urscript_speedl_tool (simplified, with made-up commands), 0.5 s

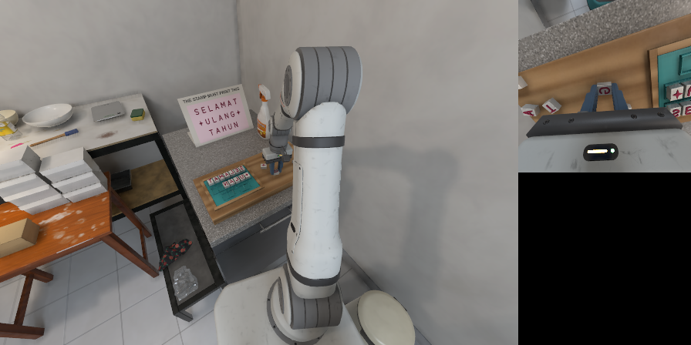R 72 581 574, 0 100 0, -94 0 -33, 25. Base. Head -17 46. Camera 637, 0 72 70, 100 0 0

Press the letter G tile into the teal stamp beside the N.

speedl(in_tool([0.002, 0.042, -0.081, 0.00, 0.00, -0.29]), a=5)
rq_move(255)
set_base([0.000, 0.000, 0.000])
set_head([0.00, 0.00])
